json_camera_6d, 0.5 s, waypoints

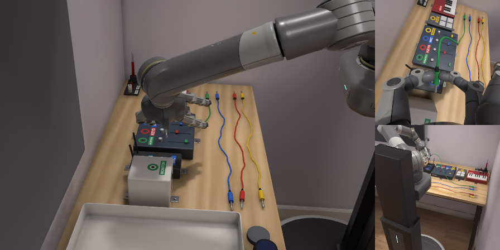R -64 -14 1131, -2 30 95, 99 -13 6, 5, tips 0 -17 156, 30 126 156, 0 11 159, -30 108 170. Base. Camera 1564, 4 -84 -54
{"arm": {"position": [-0.064, -0.014, 1.131], "rotation": [-0.146, -0.943, 0.298, 0.989, -0.134, 0.059], "gripper": 0.005, "thumb": [0.000, -0.017, 0.156], "index": [0.030, 0.126, 0.156], "middle": [0.000, 0.011, 0.159], "ring": [-0.030, 0.108, 0.170]}, "base": [0.000, 0.000, 0.000]}

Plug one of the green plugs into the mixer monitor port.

{"arm": {"position": [-0.121, -0.031, 1.201], "rotation": [-0.150, -0.986, 0.078, 0.985, -0.142, 0.101], "gripper": 0.000, "thumb": [0.000, 0.002, 0.144], "index": [0.030, 0.126, 0.156], "middle": [0.000, -0.020, 0.135], "ring": [-0.030, 0.114, 0.166]}, "base": [0.000, 0.000, 0.000]}
